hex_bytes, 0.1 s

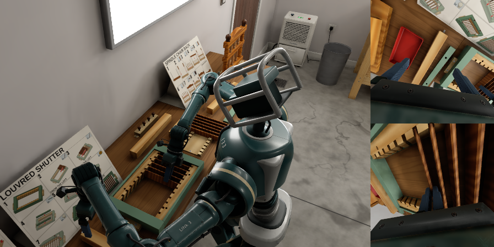R -53 1043 910, -23 87 -44, 40 50 77, 6. L -269 889 604, 0 100 0, 21 0 98, 110. Base. Camera 1075, 2 63 78, 100 -3 0

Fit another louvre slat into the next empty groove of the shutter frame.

800800800800800800CF9800800800800800800000800800800
